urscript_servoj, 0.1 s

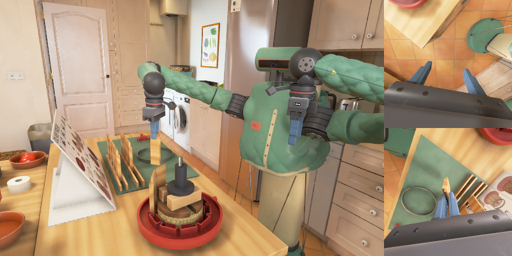R joints 117 41 -105 110 -70 86 -59, 705 -125 177, 1 0 -100, 82 57 1, 6. L joints 126 73 -94 131 118 -105 -8, 492 341 261, 0 0 -100, -94 -34 0, 76. Torso joints 545. Base. Camera 1151 673 476, -60 -75 -28, -79 62 2
servoj([2.0498, 0.7080, -1.8258, 1.9197, -1.2282, 1.5094, -1.0235]) # right
rq_move(241) # right
servoj([2.1952, 1.2684, -1.6427, 2.2945, 2.0602, -1.8316, -0.1398]) # left
rq_move(79) # left
set_torso([0.545])
set_base([0.000, 0.000, 0.0000])

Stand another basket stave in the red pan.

servoj([2.0421, 0.6146, -1.8026, 1.8648, -1.2272, 1.5067, -1.1100]) # right
rq_move(255) # right
set_base([0.000, 0.000, -0.0007])
